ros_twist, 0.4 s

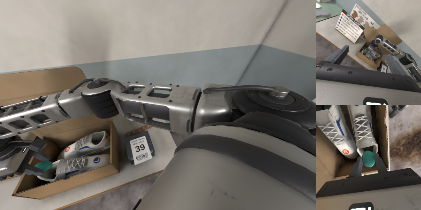R 478 118 144, -1 1 -100, -87 50 2, 36. L 252 303 488, 82 -31 -48, -17 -94 31, 110. Base. Head -48 44. Camera 95 -61 551, 48 -54 -69, -75 -67 0

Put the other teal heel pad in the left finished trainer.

right_twist: {linear: {x: 0.000, y: 0.000, z: -0.043}, angular: {x: 0.00, y: 0.00, z: 0.03}}
right_gripper: {position: 0.001}
left_twist: {linear: {x: 0.000, y: 0.000, z: 0.000}, angular: {x: 0.00, y: 0.00, z: 0.00}}
left_gripper: {position: 0.110}
cmd_vel: {linear: {x: 0.000, y: 0.000}, angular: {z: 0.000}}
head: {pan: 0.00, tilt: 0.00}
